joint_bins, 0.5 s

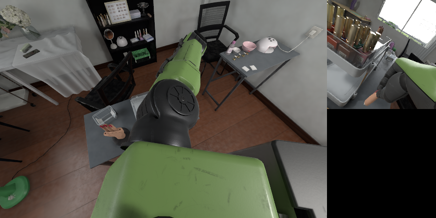R joints -62 76 40 81 47, 117 -619 901, 5 17 -98, 78 61 15, 0, tips 14 42 124, 18 54 125, 7 45 63, -10 43 56. Torso joints 769. Base. Head -82 60. Camera 60 -66 1506, 7 -49 -87, -99 -14 0

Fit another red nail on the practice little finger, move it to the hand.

131 175 179 111 127 0 128 128 128 128 128 128 128 128 128 128 128 128 128 128 128 128 128 128
